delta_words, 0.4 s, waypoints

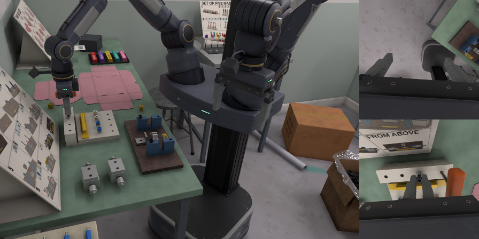R -355 549 912, 0 100 0, -34 0 94, 11. L 163 346 604, 0 100 0, -75 0 66, 110. Base. Camera 633, 4 52 85, 100 -7 0

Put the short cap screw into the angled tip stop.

R right 69 up 20 near 19 close 11 L right 0 tipaway 0
